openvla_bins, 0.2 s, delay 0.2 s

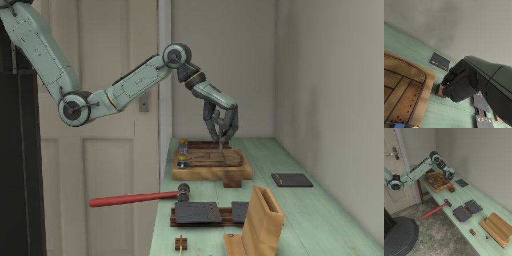R 81 26 1395, -1 98 17, 98 5 -19, 1, tips 20 44 148, 31 64 150, 8 65 150, -14 52 68. Base. Camera 1210, 0 -99 -16

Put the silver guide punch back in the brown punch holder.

132 149 127 128 128 128 0 128 128 128 128 128 128 128 128 128 128 128 128 128 128 128
